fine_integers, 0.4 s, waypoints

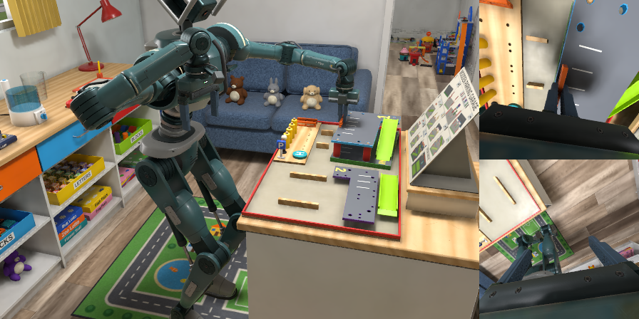R 239 -313 347, 0 -1 -100, -19 -98 1, 110. L 488 365 121, 1 0 -100, 100 4 1, 7. Base. Camera 812 -1291 800, -38 80 -46, 91 41 -3
23873,-31272,34717,31200,-3049,-56,11000,48758,36455,12053,21701,22618,70,735,0,0,0

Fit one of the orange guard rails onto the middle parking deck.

23866,-31245,34720,31221,-2886,52,11000,48732,36464,11159,21727,22533,19,23,-8,24,-3
